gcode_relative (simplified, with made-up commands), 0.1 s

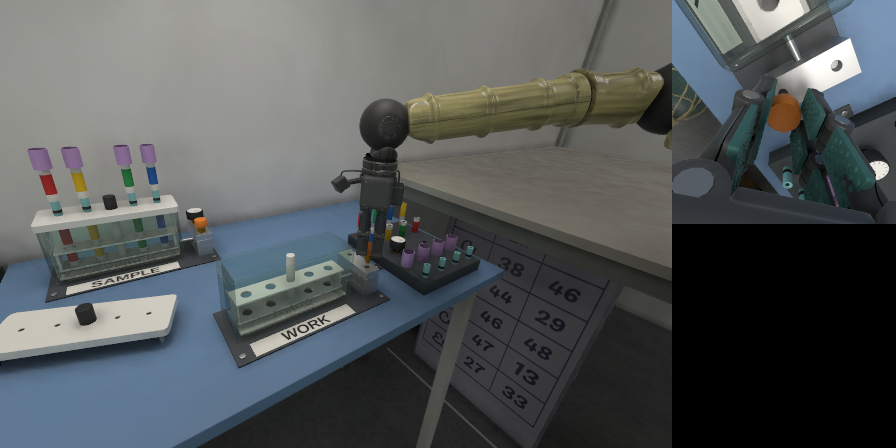R 676 -161 964, 0 0 -100, 72 -70 0, 25. Camera 272 218 1244, 74 -53 -40, -56 -83 6

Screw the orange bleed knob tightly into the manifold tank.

G91 G1 X-0.4 Y0.8 Z-1.9 A0.0 B0.0 C0.0 S17.1
